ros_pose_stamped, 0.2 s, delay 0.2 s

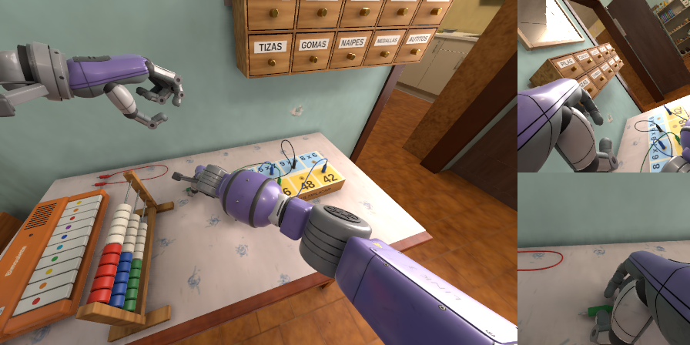R 571 281 6, -3 58 -82, 100 9 3, 11, tips 17 28 106, 18 65 107, 7 43 74, -10 40 66. L 491 200 322, 37 -37 -85, -60 60 -53, 12, tips 18 -28 107, 18 -66 108, 6 -44 74, -10 -40 66. Base. Camera 191 8 470, 72 7 -69, 9 -100 0
right_pose: {position: {x: 0.5709, y: 0.2810, z: 0.0063}, orientation: {x: -0.639, y: -0.707, z: -0.214, w: 0.213}}
right_gripper: {position: 0.0110}
right_thumb: {thumb_x: 0.0172, thumb_y: 0.0283, thumb_z: 0.1058}
right_index: {index_x: 0.0178, index_y: 0.0653, index_z: 0.1073}
right_middle: {middle_x: 0.0066, middle_y: 0.0433, middle_z: 0.0736}
right_ring: {ring_x: -0.0101, ring_y: 0.0404, ring_z: 0.0661}
left_pose: {position: {x: 0.4914, y: 0.2000, z: 0.3222}, orientation: {x: -0.368, y: 0.889, z: -0.252, w: 0.104}}
left_gripper: {position: 0.0116}
left_thumb: {thumb_x: 0.0176, thumb_y: -0.0283, thumb_z: 0.1068}
left_index: {index_x: 0.0176, index_y: -0.0659, index_z: 0.1076}
left_middle: {middle_x: 0.0061, middle_y: -0.0440, middle_z: 0.0741}
left_ring: {ring_x: -0.0100, ring_y: -0.0400, ring_z: 0.0657}
base: {forward: 0.0000, left: 0.0000, turn_left: 0.000}

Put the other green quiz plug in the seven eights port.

right_pose: {position: {x: 0.5710, y: 0.2813, z: -0.0039}, orientation: {x: -0.639, y: -0.707, z: -0.214, w: 0.213}}
right_gripper: {position: 0.0107}
right_thumb: {thumb_x: 0.0172, thumb_y: 0.0282, thumb_z: 0.1058}
right_index: {index_x: 0.0178, index_y: 0.0648, index_z: 0.1072}
right_middle: {middle_x: 0.0066, middle_y: 0.0433, middle_z: 0.0737}
right_ring: {ring_x: -0.0100, ring_y: 0.0405, ring_z: 0.0656}
left_pose: {position: {x: 0.4913, y: 0.1999, z: 0.3220}, orientation: {x: -0.368, y: 0.889, z: -0.252, w: 0.104}}
left_gripper: {position: 0.0115}
left_thumb: {thumb_x: 0.0176, thumb_y: -0.0281, thumb_z: 0.1068}
left_index: {index_x: 0.0181, index_y: -0.0662, index_z: 0.1075}
left_middle: {middle_x: 0.0058, middle_y: -0.0434, middle_z: 0.0749}
left_ring: {ring_x: -0.0100, ring_y: -0.0397, ring_z: 0.0656}
base: {forward: 0.0000, left: 0.0001, turn_left: 0.000}
